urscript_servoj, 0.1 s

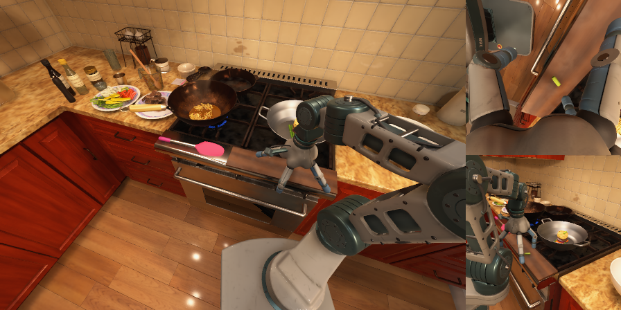R joints 52 -76 -21 133 0 68 60, 362 -45 998, 1 0 -100, 80 -59 0, 129, tips 0 -74 158, 124 0 138, 0 74 158, -124 0 138. Torso joints 563. Base. Camera 15 161 1530, 63 -2 -78, -3 -100 0
servoj([0.9118, -1.3177, -0.3749, 2.3268, -0.0020, 1.1817, 1.0429])
rq_move(49)
set_thumb([0.000, -0.074, 0.158])
set_index([0.124, 0.000, 0.138])
set_middle([0.000, 0.074, 0.158])
set_ring([-0.124, 0.000, 0.138])
set_torso([0.563])
set_base([0.000, 0.000, 0.0000])

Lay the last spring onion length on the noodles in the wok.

servoj([0.9306, -1.2170, -0.2936, 2.2161, -0.0125, 1.2182, 0.9681])
rq_move(82)
set_thumb([0.000, -0.063, 0.158])
set_index([0.124, 0.000, 0.139])
set_middle([0.000, 0.062, 0.158])
